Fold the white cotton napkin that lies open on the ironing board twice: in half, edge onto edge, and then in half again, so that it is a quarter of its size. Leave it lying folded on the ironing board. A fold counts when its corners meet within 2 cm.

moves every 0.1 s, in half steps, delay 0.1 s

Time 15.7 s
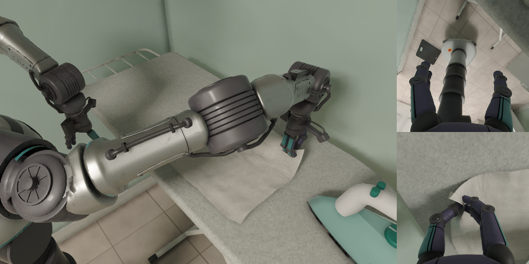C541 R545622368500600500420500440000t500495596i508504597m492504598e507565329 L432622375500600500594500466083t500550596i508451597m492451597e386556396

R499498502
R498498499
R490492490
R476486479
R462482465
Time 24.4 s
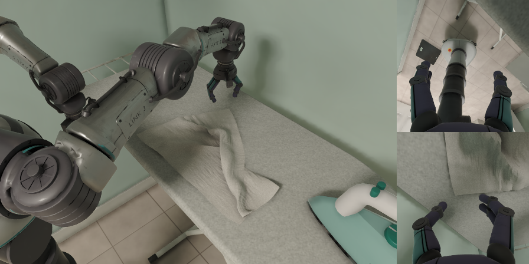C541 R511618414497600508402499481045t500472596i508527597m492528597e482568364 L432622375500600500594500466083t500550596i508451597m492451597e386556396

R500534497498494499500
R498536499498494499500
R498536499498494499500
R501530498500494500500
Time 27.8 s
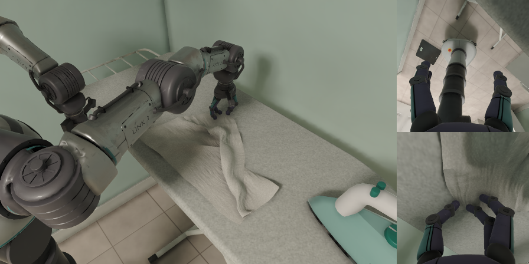C541 R511631414497600507404499474016t500490597i508528597m492508597e483576365 L432621375500600500594500466083t500550596i508451597m492451597e386556396

Rt500507499i500500499m500495500
Rm500495500
R500504500t500505500m500495500
Rt500505500i500500501m500494500
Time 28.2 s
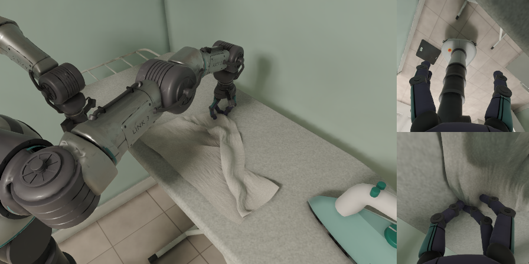C541 R511631414497600507404499474008t500497596i508528596m492503597e483576365 L432622375500600500594500466083t500550596i508451597m492451597e386556396

Rt500502499i500498501m500497499
Rt500507496i500493500m500493496
Rt500512493i500489499m500489494
Ri500489499
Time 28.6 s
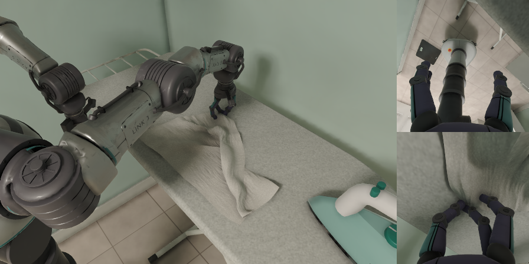C541 R511631414497600507404499474003t500499596i508527596m492500597e483576365 L432622375500600500594500466083t500550596i508451597m492451597e386556396

hold
hold
hold
hold
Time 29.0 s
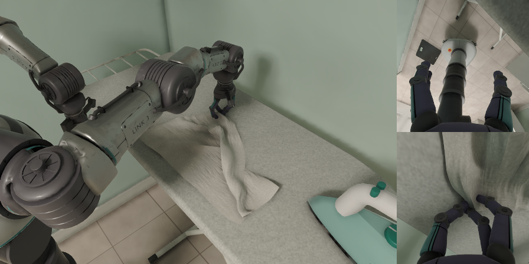C541 R510631414497600507404499474000t500503594i508522596m492499596e483576365 L432621375500600500594500466083t500550596i508451597m492451597e386556396

R496492499
R492482497
R488472496t500507496i500496499m500491496
R487466494
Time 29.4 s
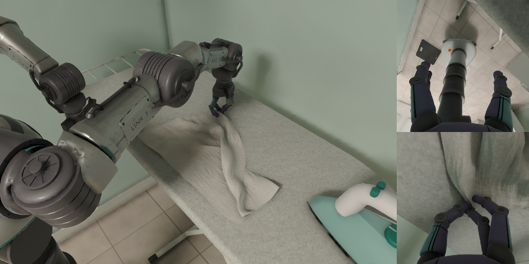C541 R509628413497600507404499474000t500503594i508517596m492499596e482573365 L432622375500600500594500466083t500550596i508451597m492451597e386556396

R488468496t500508496i500498500
R490476497m500490496
hold
Rt500503497i500499500m500496497
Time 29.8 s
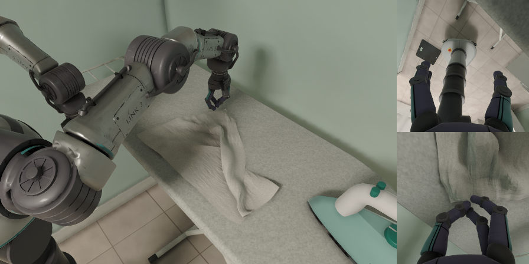C541 R507623413497600507404499474000t500506593i508515596m492496596e481564364 L432622375500600500594500466083t500550596i508451597m492451597e386556396

Ri500498499
R503500500498496499500t500497499i500501500m500502498
R507504498497490498500t500483503i500507501m500515502
R510506497496486499500t500472504i500512502m500528502
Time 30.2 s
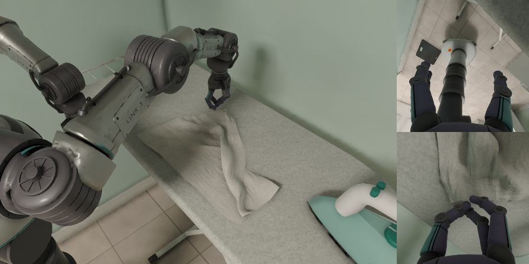C541 R507623413498600506404499472000t500504592i508515595m492497594e481565364 L432621375500600500594500466083t500550596i508451597m492451597e386556396

R510506497496486499500t500469503i500512501m500526503
R508506499495486496500m500523501
R508506499495486496500i500504500
R506504499497490498500t500496500
